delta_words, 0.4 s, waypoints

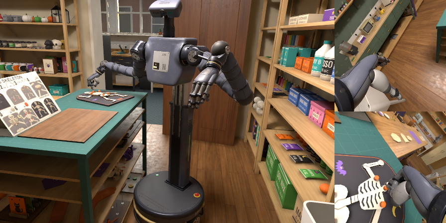R -605 457 1917, 0 100 0, -95 0 -30, 0, tips 21 44 80, 17 49 125, 6 44 74, -10 40 66, -22 38 60. L 135 255 897, 0 100 0, 64 0 77, 96, tips 15 12 123, 21 -106 124, 4 -106 125, -13 -107 122, -28 -104 102. Base. Camera 1382, 1 32 95, 100 -3 0

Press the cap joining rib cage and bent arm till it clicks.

R right 3 up 4 near 39 tipaway 0t500500500i500499500m500500500r500500500l500500500 L right 1 down 1 near 1 tipaway 0 B500500500
